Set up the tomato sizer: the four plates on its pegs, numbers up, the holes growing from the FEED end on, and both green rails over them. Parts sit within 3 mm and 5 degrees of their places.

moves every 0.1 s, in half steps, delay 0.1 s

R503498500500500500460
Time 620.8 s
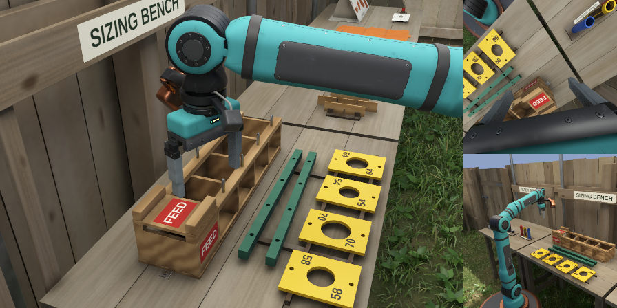C530 R489604409500600500427500431110

R509500505500500500460
R517506516501498501460
R535514533500498503466
R551522551502496504500
R565530568502494504500
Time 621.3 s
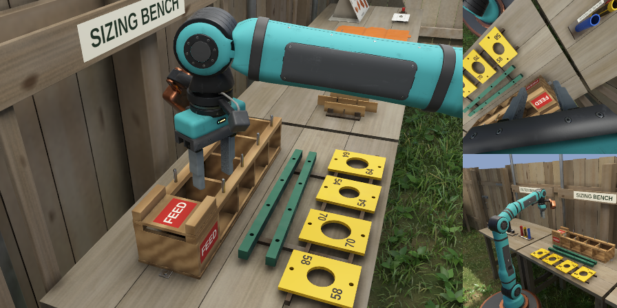C530 R493606413499600500428500431053

R575536580504492504500
R582540588506492506500
R586542590507490507500
R585542590507490507500
R585544590507490507500
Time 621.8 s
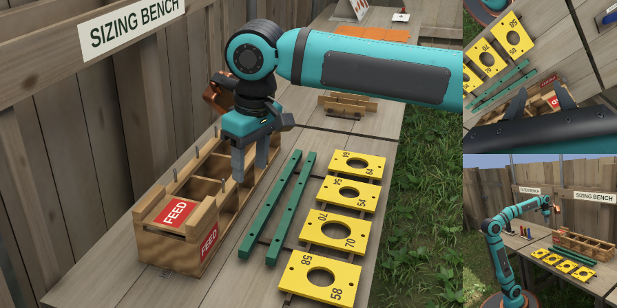C530 R509615431495600503432499426053

R585544591507490507500
R586544590507488507500
R584544589507488507500
R583544589507488507500
R582546590508488509500
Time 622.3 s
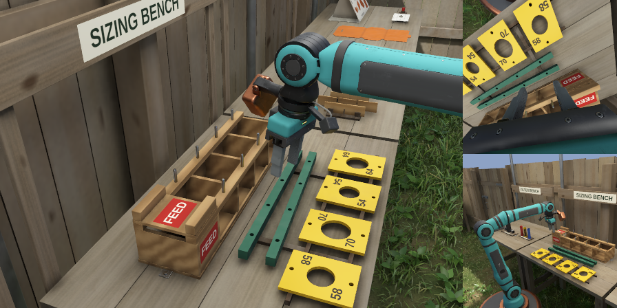C530 R527625451489599506439498421053

R583546589508488509500
R584546589508488509500
R584548589507488507500
R582548588507488507500
R581550589508488506500
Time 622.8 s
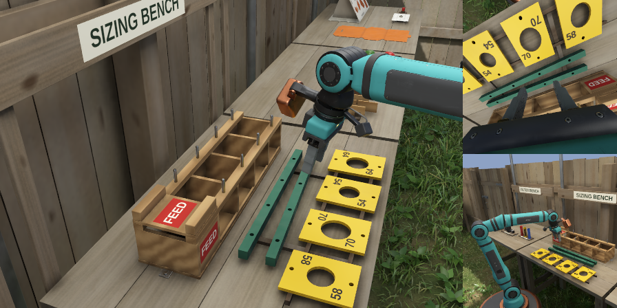C530 R545636471481598509447497415053

R582550588508488506500
R583552587508490506500
R581554586505490506500
R579556585505490506500
R577558584505492503500
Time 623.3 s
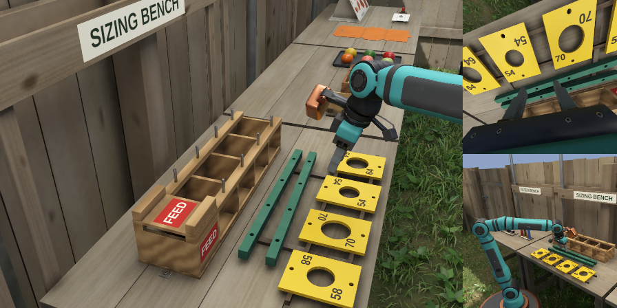C530 R563648490475596511455498411053

R574560579505492503500
R565558568
R553556557504496502500
R538546539
R523538523
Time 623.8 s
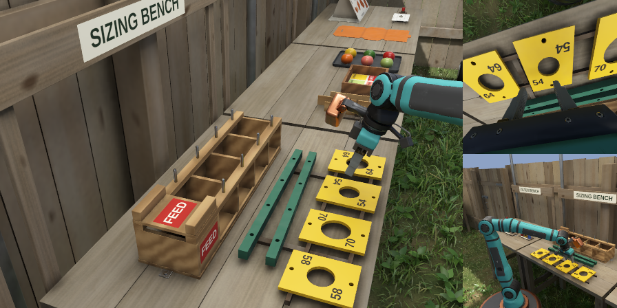C530 R577661506471595512459500409053

R512524509
hold
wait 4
R500496497
hold
hold
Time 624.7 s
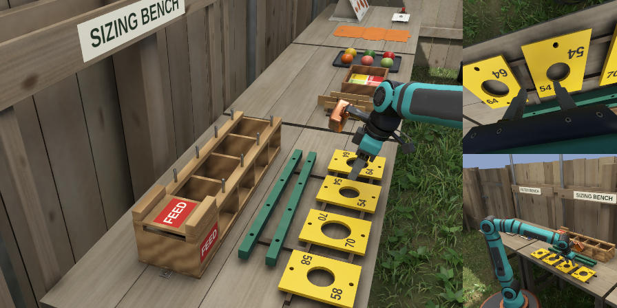C530 R579665508472595513459500409053

R500496497
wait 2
R499500498
R499514498
R499530498
R499542498
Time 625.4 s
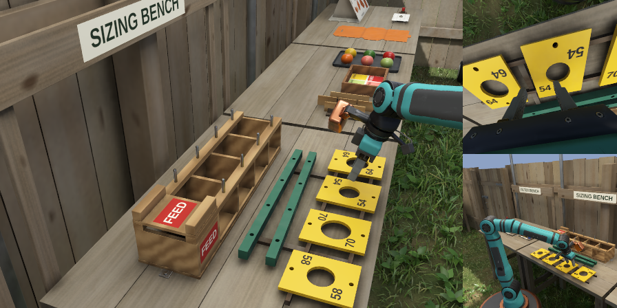C530 R579666508472595513459500409053

R499546498
R500540497
R500532497500500500500
R500518497
R500508497
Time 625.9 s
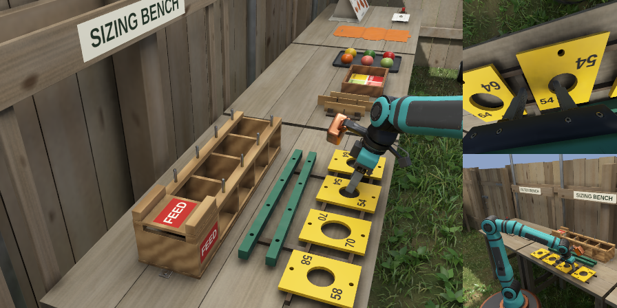C530 R579675508472595513459500409053

hold
R500498497500500500460
R502498499500500500460
R500498500500500500460
hold
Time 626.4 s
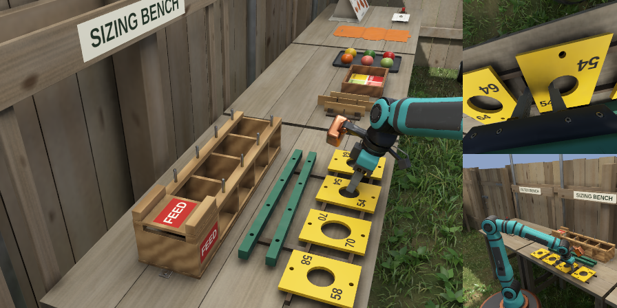C530 R579676508472595513459500409032

hold
R500498497
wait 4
R502484499
R499466498
R488440494
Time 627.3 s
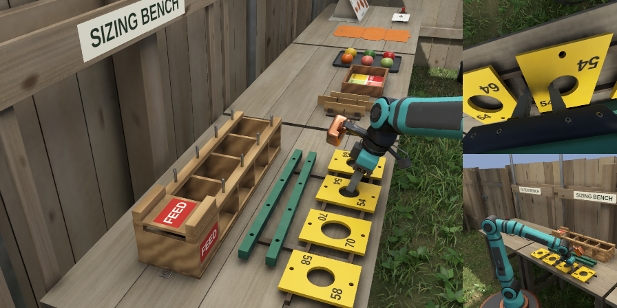C530 R579675508472595513459500409032

R471422489
R445412485
R423408479
R402414475
R391422471498498501500
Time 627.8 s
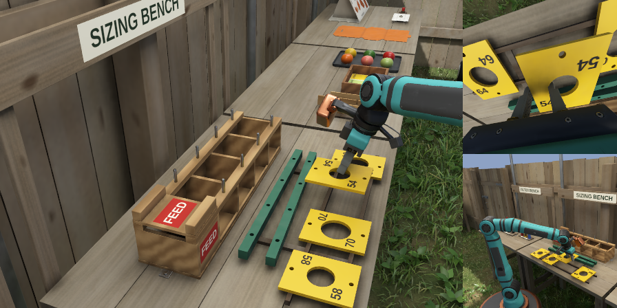C530 R569658505472595513459500409032

R384430469
R381436468
R379442467500498503500
R377446468
R375452467
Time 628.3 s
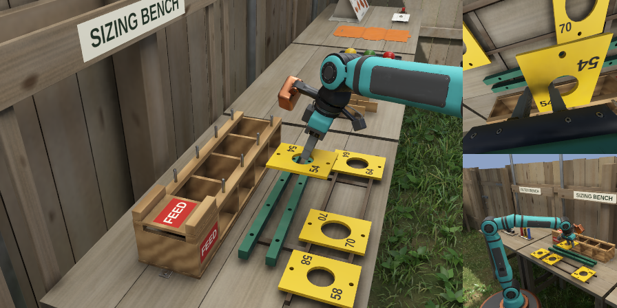C530 R543644499472595512460500408032

R372456467498498501500
R372462467
R371466465498496501500
R369472465
R369476465
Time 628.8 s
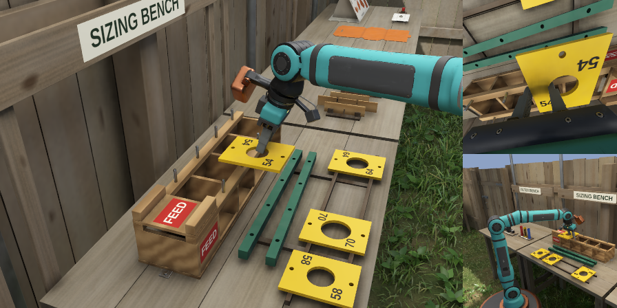C530 R515635492472595512461500408032

R371486465
R378498468
R394514473
R418526478
R448530486
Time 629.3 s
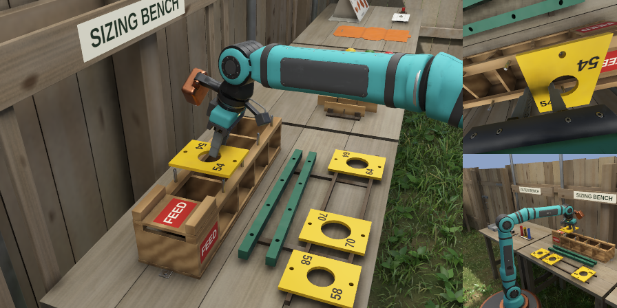C530 R488635485472595511462500408032

R474528492
R492518496
hold
hold
hold
